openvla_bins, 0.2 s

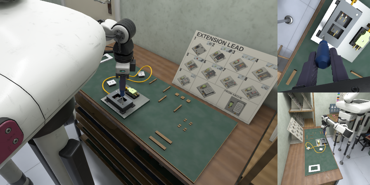R -63 -30 746, -7 75 66, -1 -66 75, 22. Base. Camera 636, 2 -76 -65

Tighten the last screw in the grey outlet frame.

127 128 128 124 196 187 29 128 128 128
